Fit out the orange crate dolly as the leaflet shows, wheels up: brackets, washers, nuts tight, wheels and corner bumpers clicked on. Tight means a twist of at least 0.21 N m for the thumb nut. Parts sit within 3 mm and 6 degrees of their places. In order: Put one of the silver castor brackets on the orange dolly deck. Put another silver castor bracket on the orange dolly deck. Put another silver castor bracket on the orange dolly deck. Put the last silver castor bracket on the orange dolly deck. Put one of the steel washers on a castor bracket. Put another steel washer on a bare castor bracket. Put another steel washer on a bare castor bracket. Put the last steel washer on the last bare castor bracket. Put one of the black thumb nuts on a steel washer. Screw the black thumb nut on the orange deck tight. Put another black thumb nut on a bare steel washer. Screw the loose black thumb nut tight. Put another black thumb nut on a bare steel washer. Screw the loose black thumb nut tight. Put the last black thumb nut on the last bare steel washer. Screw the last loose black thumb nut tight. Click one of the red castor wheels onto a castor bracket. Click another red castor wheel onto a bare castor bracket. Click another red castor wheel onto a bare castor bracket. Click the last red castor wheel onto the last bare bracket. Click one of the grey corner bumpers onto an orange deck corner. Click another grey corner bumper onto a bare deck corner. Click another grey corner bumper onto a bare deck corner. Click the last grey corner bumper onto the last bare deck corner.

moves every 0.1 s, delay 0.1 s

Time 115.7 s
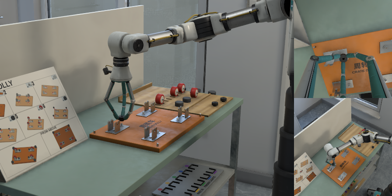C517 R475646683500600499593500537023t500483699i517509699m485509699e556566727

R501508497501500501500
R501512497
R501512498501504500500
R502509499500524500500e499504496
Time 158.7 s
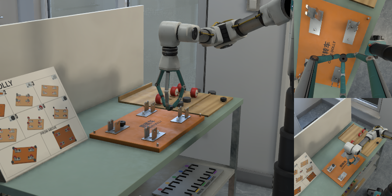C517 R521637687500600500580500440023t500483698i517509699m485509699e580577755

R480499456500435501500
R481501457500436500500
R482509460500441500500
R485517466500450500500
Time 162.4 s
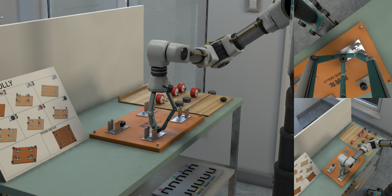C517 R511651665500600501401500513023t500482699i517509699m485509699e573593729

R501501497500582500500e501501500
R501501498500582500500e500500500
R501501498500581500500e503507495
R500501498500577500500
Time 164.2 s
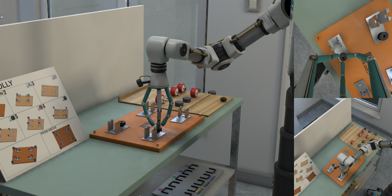C517 R510647664500600500486500599025t500481698i517510698m484509699e573593728

R501499499500424500500t500498503i503502504m495503504
R501499499500423500500t500501500i497499500m503499500
R501499499500423500500t500520492i475486489m525485488
R501499500500423499500t500501500i499500500m501499500e492475511
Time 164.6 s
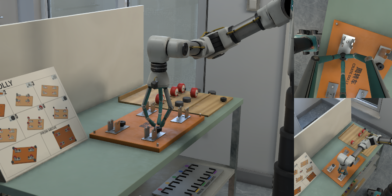C517 R510647664500600501418499557013t500486699i511506698m490506699e568583734

R501499499500423499500t500493504i507505504m491506504
R501498499500423500500
R501499499500423500500
R501499499500423500500
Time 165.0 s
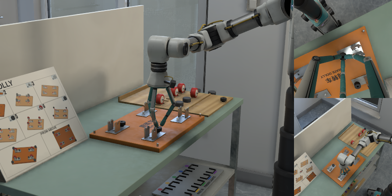C517 R510647664500600500403500477014t500486699i511506699m489506699e566576737

R500499499500422500500e493478506
R501499499500422500500
R501499499500422500500
R501499499500423500500
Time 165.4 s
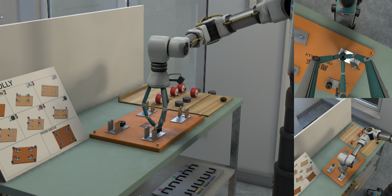C517 R510647664499600500454500411015t500485700i512507699m488507699e564569739

R500499499500423500500
R500499498500423500500
R501499499501422500500e494481501
R501499498501422500500
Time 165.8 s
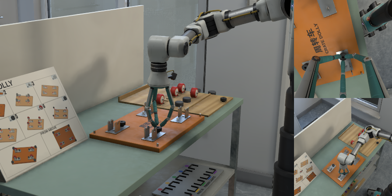C517 R510647664500600499536499407015t500485700i512507699m488507699e562564740

R501498499501422500500
R501499499500423500500
R500498499500423500500
R501499499500423500500
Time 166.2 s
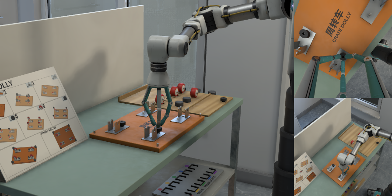C517 R510647664500600500594500466015t500485700i512507699m488507699e560558740

R500498499500422500500e496484500
R501500499500426500500
R501504499500446500500
R501509499500473500500
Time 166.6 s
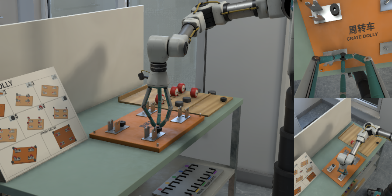C517 R510647664500600500588500548015t500485700i512507699m488507699e559554739

R501508499500512500500
R501505499500544500500
R501505499500566500500
R501504499500576500500i501502501e505515502
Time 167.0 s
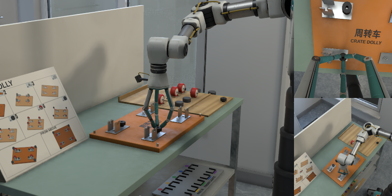C517 R510648664500600500585500553015t500485700i512506699m488508699e559555739

R501504499500580500500m499498501
R501504499500582500500
R501504499500582500500i501503501m498498501
R501504499500582500500
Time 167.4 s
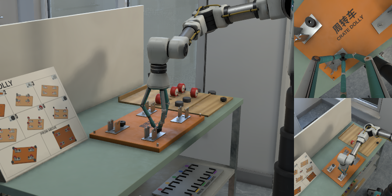C517 R510648664500600500596500473015t500485700i513506699m489508699e560559740

R501504499500582500500m497498501e507519500
R501504499500582500500i500504502e506518499
R501504499500582500500m497498502
R501504500500582500500m496499502
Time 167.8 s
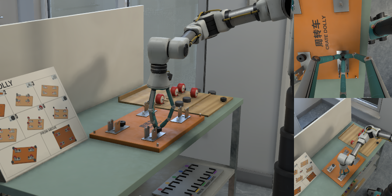C517 R510648664499600499540500408015t500485700i512506699m489507699e562564739

R501505500500582499500
R501505500500583499500t500501500i502504502
R501505500500583499500
R502505499501582500500e508523494
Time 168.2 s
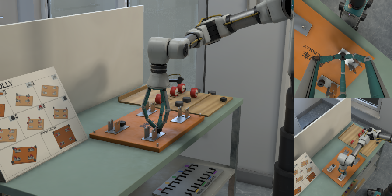C517 R510648664499600499454499411015t500485700i511507699m488506699e564571739

R502505499501582499500e509523494
R502505499500582499500t500501499i503505501m496501501e509523493
R502505499500582499500i504505502
R502505500500582500500t500501499
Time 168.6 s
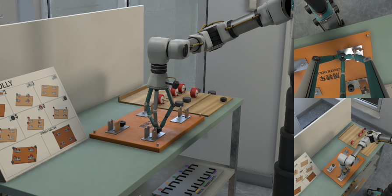C517 R510648664499600500402499479015t500485700i510507699m488506699e567578737

R502505499500582500500i505504502
R501505500500582500500m497500502e512527488
R501505500500583499500t500500501i506504502e512527486
R501505499500583499500i506504502e512527485
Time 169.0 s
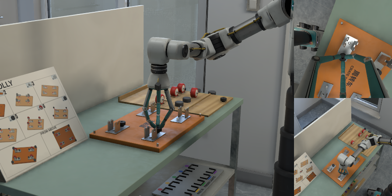C517 R510649664499600500422499562015t500486699i511507699m487508699e570586733

R502505499500582499500i503502501
R502505499500578500500t500499500i498497499
R502505499500558500500i497497499
Ri497497499
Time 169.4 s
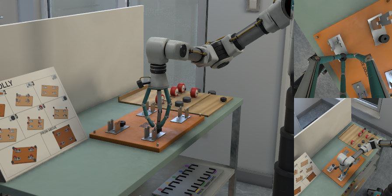C517 R510649664500600500498500600018t500487699i515510701m487508699e573594728

hold
Rt500499501m496498502
hold
hold
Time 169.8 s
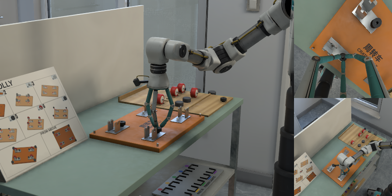C517 R510649664500600500526500596016t500486699i513507700m488508699e575597725

R502500498
R502495498500497500500
R501494498500477500500t500500499
R501495499500453500500e491480516
